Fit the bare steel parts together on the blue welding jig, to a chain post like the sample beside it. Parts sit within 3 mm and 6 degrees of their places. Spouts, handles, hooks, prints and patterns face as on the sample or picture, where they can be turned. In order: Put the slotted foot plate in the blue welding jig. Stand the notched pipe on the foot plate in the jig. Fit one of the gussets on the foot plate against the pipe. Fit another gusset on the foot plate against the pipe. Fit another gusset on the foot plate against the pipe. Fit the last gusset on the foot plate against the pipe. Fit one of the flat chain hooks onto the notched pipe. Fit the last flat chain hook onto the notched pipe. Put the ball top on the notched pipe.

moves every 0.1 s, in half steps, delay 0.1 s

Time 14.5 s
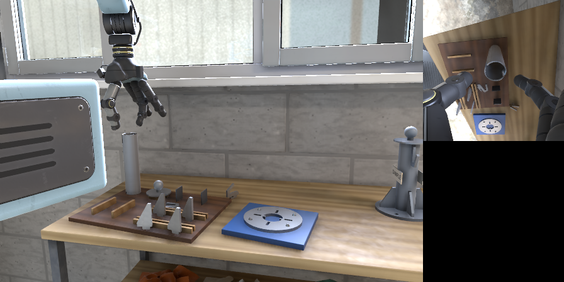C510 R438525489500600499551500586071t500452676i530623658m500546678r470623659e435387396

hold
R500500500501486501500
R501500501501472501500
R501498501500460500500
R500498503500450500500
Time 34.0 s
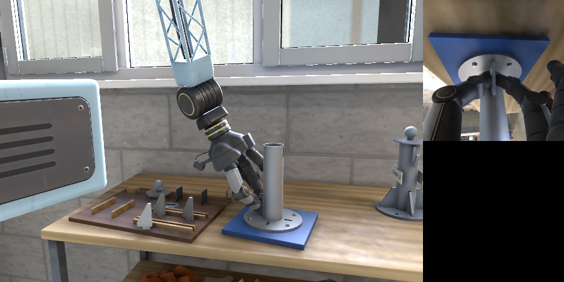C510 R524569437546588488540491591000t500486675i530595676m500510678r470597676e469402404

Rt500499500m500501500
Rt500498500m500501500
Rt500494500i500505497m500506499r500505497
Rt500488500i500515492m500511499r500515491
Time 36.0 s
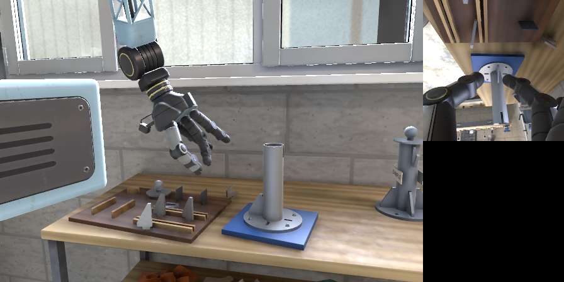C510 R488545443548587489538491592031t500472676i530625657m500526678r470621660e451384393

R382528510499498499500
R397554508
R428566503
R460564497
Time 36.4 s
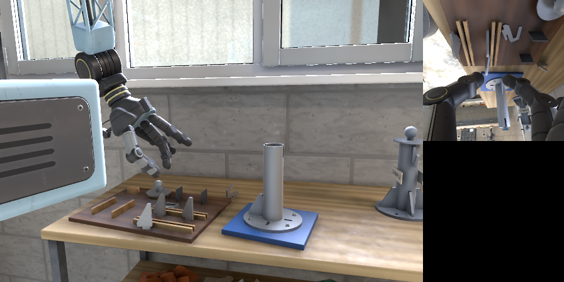C510 R464549445549586489536491593031t500472676i530625657m500526678r470621660e438388397

R486544495500498500500
hold
hold
hold
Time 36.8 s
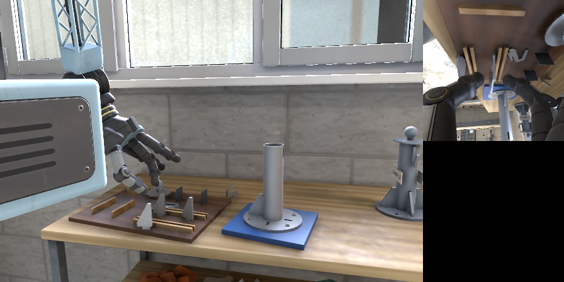C510 R458559445550586489536491593031t500472676i530625657m500526678r470621660e433395403

hold
hold
R513516498499502501500t500503500m500498500r500503497
R524532497t500505500m500496500e521524519
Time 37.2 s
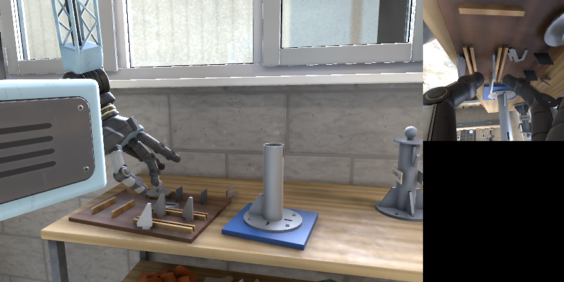C510 R458559445550586489536491593031t500472676i530625657m500526678r470621660e433395403

R530540497499502501500t500505500e520528520
R525534496t500505500m500496500r500504496e511524518
R518530495t500505500m500496500
R515526498t500505500m500496500
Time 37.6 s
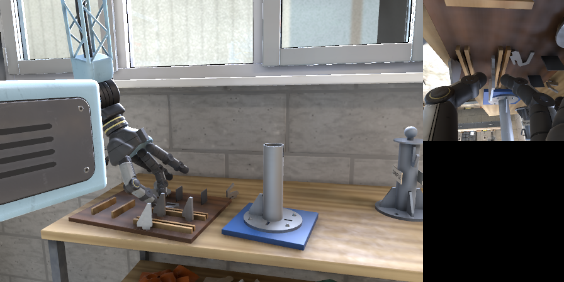C510 R464566444549586488537492593021t500477676i530625657m500521678r470620661e436400406

R511516496t500505500m500496500
Rt500505500m500496500
R499500499t500505500m500496500
Rt500505500m500496500
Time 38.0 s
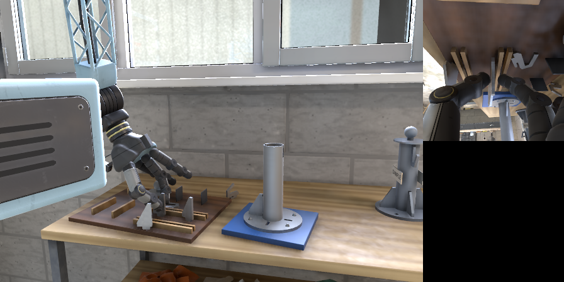C510 R465569444549586488537492593011t500483676i530625657m500517678r470620661e436402408

Rt500505500m500496500
R500498500t500505500m500496500
Rt500505500m500496500
Rt500503498m500495498r500504496
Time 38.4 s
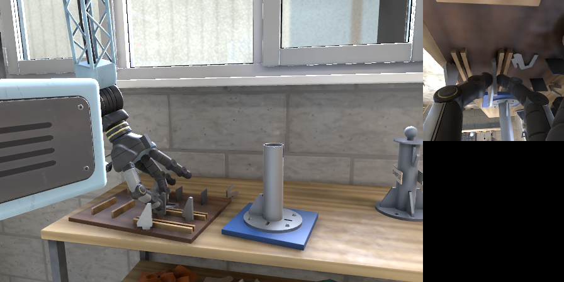C510 R465569444549587488537492593003t500487676i530625657m500514678r470620661e436402408

Rt500510495i500496504m500483492r500501499
Rt500517491i500493506m500473486r500498502
R500496500t500519490i500493506m500471484r500495504
R500482500t500519490i500492506m500471484r500493505
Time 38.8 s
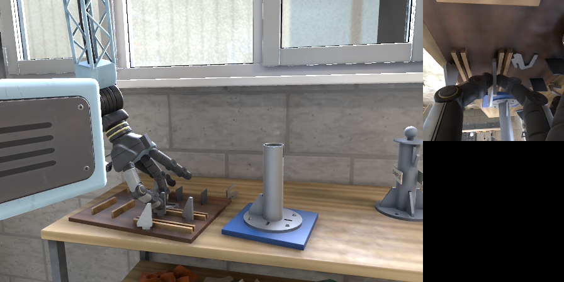C510 R465569444549587488537492593000t500489675i530620661m500511677r470617663e436402408

R503464500i500492506r500493505
R510446501i500492506m500471485r500494504
R524434503i500492505r500493504
R551426508500502500500i500492505r500494504
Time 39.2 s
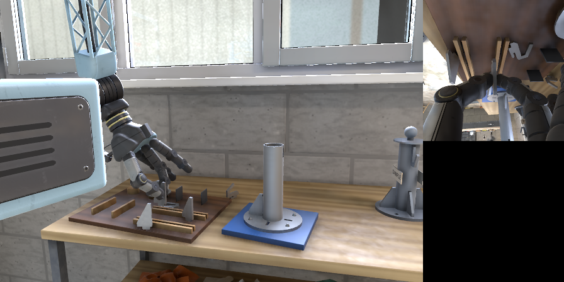C510 R467559444549587488537492593000t500489675i530610668m500511677r470609670e439395403

R574426513500506500500i500493504r500494504
R596434515497522500500i500492504r500494503e571474474
R604444518497540500500i500493504r500497501e580494488
R609458519499556499500e579514501
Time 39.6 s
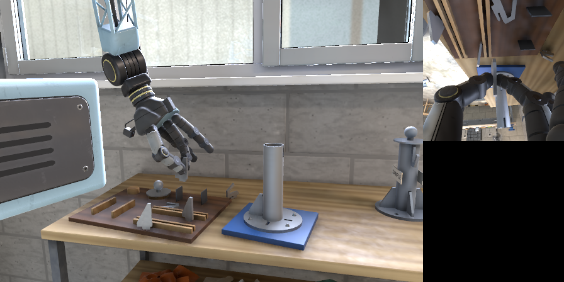C510 R482546447547586483546492589000t500489675i530602673m500511677r470602674e447389397

R603470516500562500500i500495502r500497501e571528510
R597482514500566500500i500497501r500495502e568540517
R594490511497566500500e568546520
R591500509497564500500i500498501r500495502e569554521
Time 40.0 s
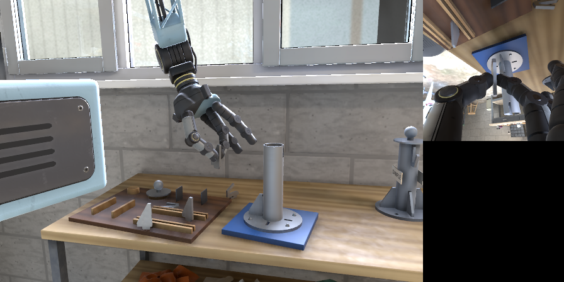C510 R503541449535586464580493560000t500489675i530596676m500511677r470598675e463393399

R590506507499564499500
R588516503499564499500
R586526499500564500500
R586542493500564500500
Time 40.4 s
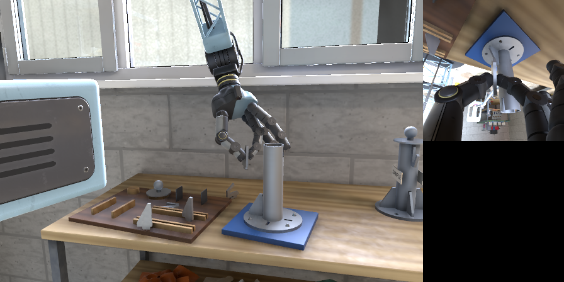C510 R521543450515586450598493517000t500489675i530595676m500511677r470595676e477405403

R580554488500564500500
R567570479499558501500
R549576472499550501500
R527568470500536500500
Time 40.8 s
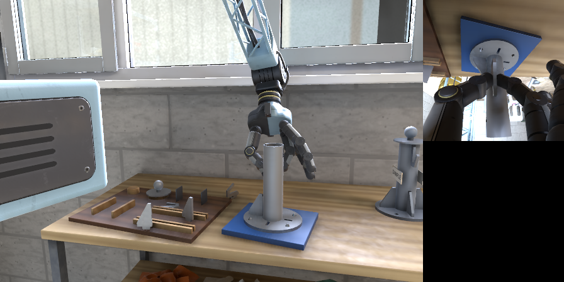C510 R536555447491585448596494474000t500489675i530595676m500511677r470595676e493422405

R508550475501524499500e531524492
R498526485
hold
R500498500500500500500
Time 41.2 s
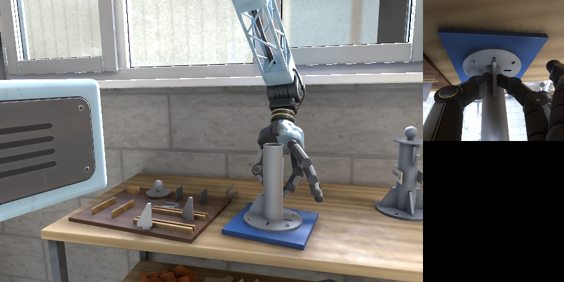C510 R538564443484585450591494459000t500489675i530595676m500511677r470595676e500429404

R500498500
hold
hold
hold
R499506499
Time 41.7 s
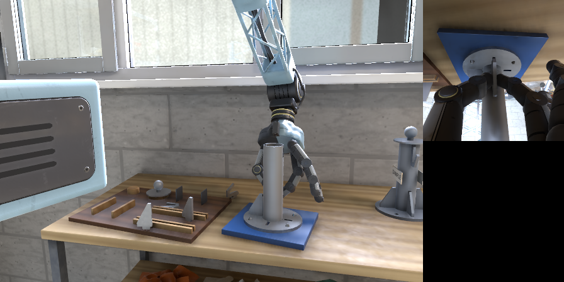C510 R538564443484585450591494459000t500489675i530595676m500511677r470595676e500429404

R498514496499498501500
R498516496
R500512497
R504504498
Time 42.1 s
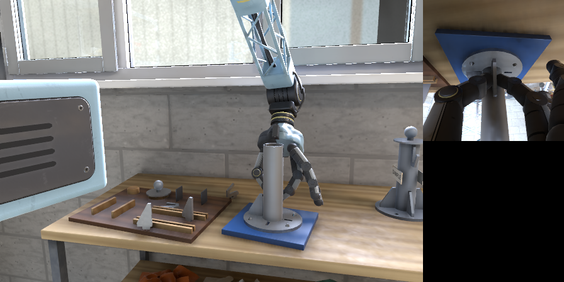C510 R537566442484585449591494460000t500489675i530595676m500511677r470595676e501431405

R505504497
R503506497501500496500
R496506499501500493500
R493504502502500491500
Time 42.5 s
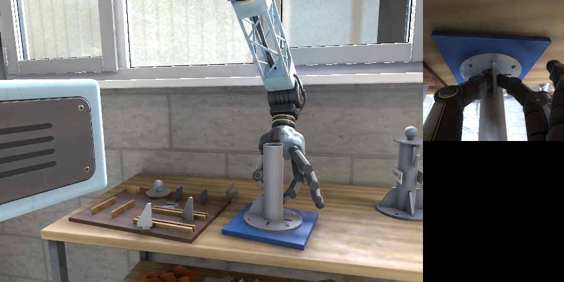C510 R538568441484585450591493460000t500489675i530595676m500511677r470595676e501431405

R495506503502500491500
hold
hold
hold
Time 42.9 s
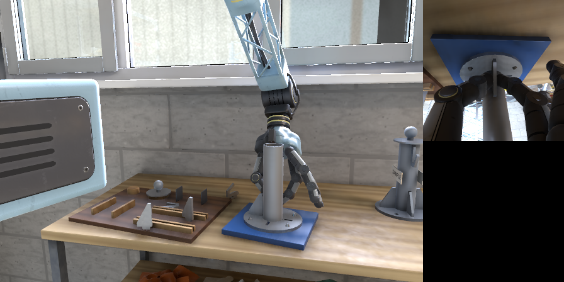C510 R537568442489586451591489460000t500489675i530595676m500511677r470595676e498429406

R499502501t500509496m500485493
Rt500501500m500499500
Rt500499500m500501500
hold
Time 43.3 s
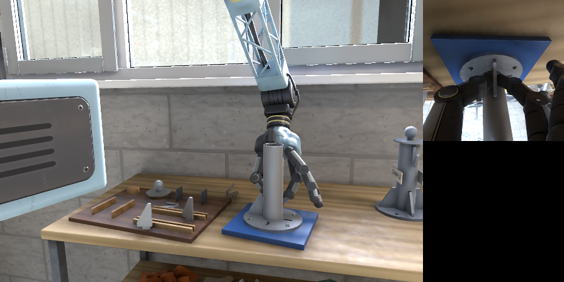C510 R537568442489586451591489460000t500489675i530595676m500512677r470595676e498429406

Rt500499499m500500499
Rt500499499
Rt500494500i500502499m500504500r500502499
Rt500488500i500516492m500509500r500515492
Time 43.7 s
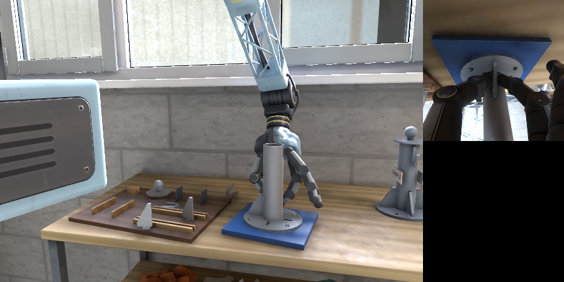C510 R537569442489586451591489460004t500487675i530595676m500514677r470595676e498430406

Rt500485501i500519489m500513501r500520489
Ri500518489m500510501r500517490
Rt500493501i500512491m500505501r500514490
Ri500512491m500501500r500512491
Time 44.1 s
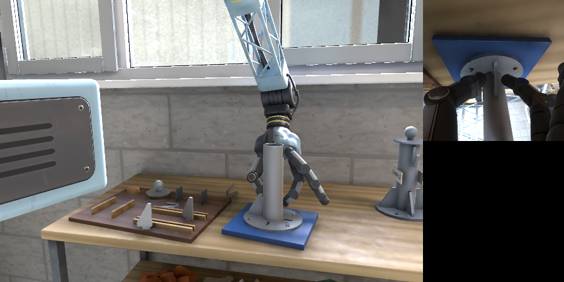C510 R537569442489586451591489460027t500474676i530612667m500525678r470612667e498430406

R502492504t500499500i500509493
R504478511i500506495r500506495
R504462520500496500500
R502450525500492500500i500501499
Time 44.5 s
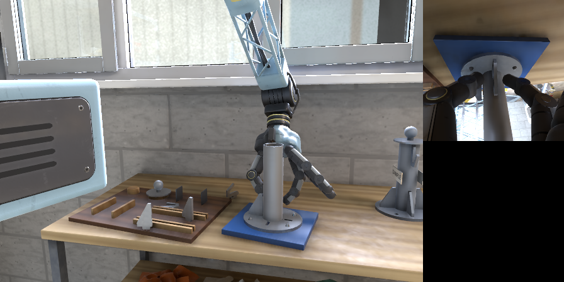C510 R537567443489586451591489460031t500472676i530624658m500526678r470624658e498429406

R489434528500480500500i500502498
R472416523500464500500
R450406514500448500500
R431410503500436500500e424398481
